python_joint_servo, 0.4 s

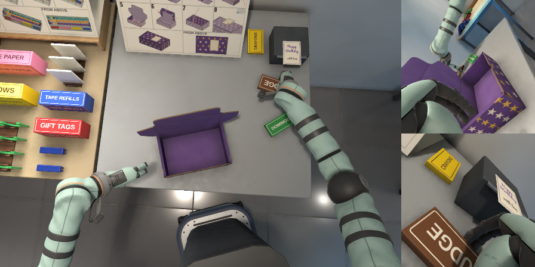R joints 43 27 -24 52 28 -69 75, 621 -337 795, -1 0 -100, 83 -55 0, 49, tips 13 9 105, 17 71 105, 3 71 105. L joints 20 45 -19 104 104 -76 -36, 438 191 905, 18 -17 -97, -17 96 -20, 30, tips 13 -18 104, 18 -61 105, 4 -60 105. Torso joints 305. Base. Camera 350 17 1745, 18 -4 -98, -24 -97 0
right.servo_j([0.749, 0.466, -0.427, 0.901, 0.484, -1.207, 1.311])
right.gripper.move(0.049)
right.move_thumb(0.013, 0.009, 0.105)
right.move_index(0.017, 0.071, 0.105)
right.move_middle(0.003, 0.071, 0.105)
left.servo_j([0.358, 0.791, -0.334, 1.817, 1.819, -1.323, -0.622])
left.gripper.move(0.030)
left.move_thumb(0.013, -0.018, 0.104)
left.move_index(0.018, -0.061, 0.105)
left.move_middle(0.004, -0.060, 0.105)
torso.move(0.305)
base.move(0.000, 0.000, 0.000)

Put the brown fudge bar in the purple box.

right.servo_j([0.729, 0.471, -0.414, 0.958, 0.491, -1.254, 1.328])
right.gripper.move(0.035)
right.move_thumb(0.015, 0.035, 0.100)
right.move_index(0.017, 0.054, 0.103)
right.move_middle(0.003, 0.061, 0.103)
left.servo_j([0.359, 0.791, -0.334, 1.817, 1.819, -1.324, -0.621])
left.gripper.move(0.029)
left.move_thumb(0.013, -0.019, 0.104)
